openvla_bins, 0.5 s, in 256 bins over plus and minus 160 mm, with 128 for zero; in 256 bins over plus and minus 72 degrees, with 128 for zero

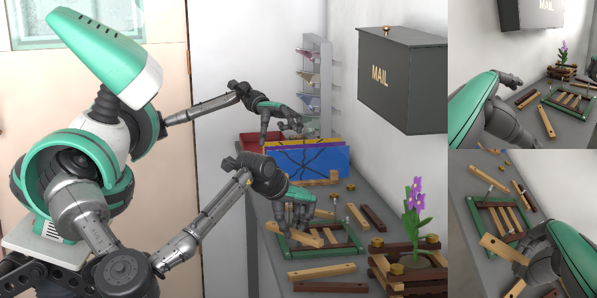R 149 176 1292, 11 93 36, 72 -33 61, 14, tips 16 33 124, 23 62 125, 6 63 125, -10 43 56, -22 42 51. L 156 -39 1680, 6 88 -47, -80 33 50, 96, tips 15 12 123, 24 -105 124, 6 -106 125, -10 -40 66, -21 -39 60. Base. Camera 641, -4 -96 -29

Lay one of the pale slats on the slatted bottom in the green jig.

135 95 192 130 177 144 2 128 128 128 128 128 128 128 128 128 128 128 128 128 128 128 128 128 128 128 128 128 255 128 128 128 128 128 128 128 128 128 128 128 128 128 128 128 128 128 128
